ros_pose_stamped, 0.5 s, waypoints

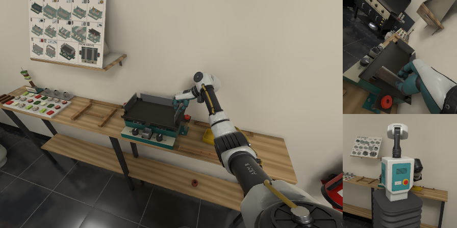R 612 -376 147, 12 12 -98, 71 68 17, 0, tips 14 40 123, 23 53 125, 6 53 125, -10 43 56, -22 41 51. Base. Head -28 40. Camera 75 -45 662, 67 -36 -65, -47 -88 0
pose: {position: {x: 0.6116, y: -0.3764, z: 0.1465}, orientation: {x: 0.391, y: 0.916, z: 0.081, w: 0.033}}
gripper: {position: 0.0000}
thumb: {thumb_x: 0.0139, thumb_y: 0.0402, thumb_z: 0.1232}
index: {index_x: 0.0231, index_y: 0.0533, index_z: 0.1250}
middle: {middle_x: 0.0058, middle_y: 0.0531, middle_z: 0.1248}
ring: {ring_x: -0.0098, ring_y: 0.0427, ring_z: 0.0562}
little: {little_x: -0.0219, little_y: 0.0413, little_z: 0.0513}
base: {forward: 0.0000, left: 0.0000, turn_left: 0.000}
head: {pan: -0.487, tilt: 0.697}

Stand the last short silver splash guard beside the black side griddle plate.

pose: {position: {x: 0.6038, y: -0.3823, z: 0.1685}, orientation: {x: 0.391, y: 0.916, z: 0.080, w: 0.033}}
gripper: {position: 0.0001}
thumb: {thumb_x: 0.0145, thumb_y: 0.0530, thumb_z: 0.1182}
index: {index_x: 0.0223, index_y: 0.0471, index_z: 0.1229}
middle: {middle_x: 0.0053, middle_y: 0.0448, middle_z: 0.1204}
ring: {ring_x: -0.0099, ring_y: 0.0421, ring_z: 0.0557}
little: {little_x: -0.0213, little_y: 0.0405, little_z: 0.0521}
base: {forward: 0.0002, left: 0.0000, turn_left: 0.000}
